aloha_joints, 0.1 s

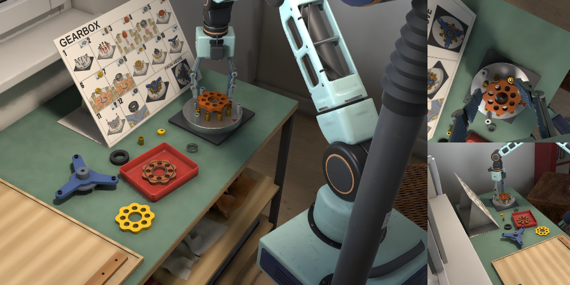R joints 9 44 -6 80 5 56 16, 603 -126 76, 1 0 -100, -53 -85 -1, 80. Torso joints 271. Base. Camera -346 660 903, 59 -50 -63, -62 -78 4
[0.155, 0.770, -0.102, 1.390, 0.091, 0.981, 0.285, 0.58, 0.271, 0.000, 0.000, 0.000]

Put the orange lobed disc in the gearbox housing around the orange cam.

[0.157, 0.774, -0.099, 1.385, 0.091, 0.986, 0.280, 0.51, 0.271, 0.000, 0.000, 0.000]
